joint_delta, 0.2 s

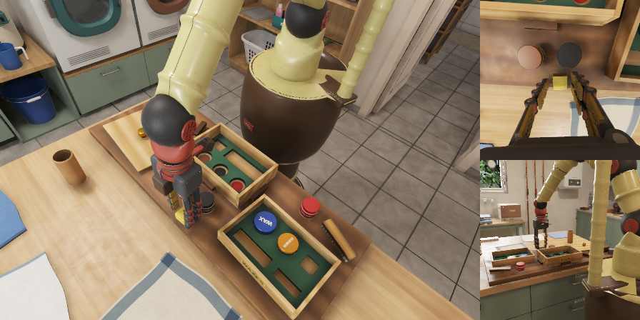R joints -27 26 29 79 0 45 8, 594 293 938, 0 0 -100, -33 94 0, 47. Torso joints 254. Camera 693 616 1505, -40 -52 -76, -84 53 8

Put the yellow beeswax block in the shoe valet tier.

R500500500500500500500474
